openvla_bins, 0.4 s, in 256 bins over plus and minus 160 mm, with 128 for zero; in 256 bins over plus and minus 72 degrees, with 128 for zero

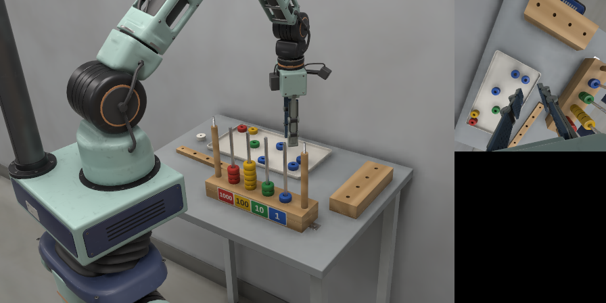R 162 -45 1423, 6 88 48, 8 48 -88, 39. Base. Camera 781, -7 -87 -49

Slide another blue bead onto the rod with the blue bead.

135 156 155 127 122 125 72 128 128 128
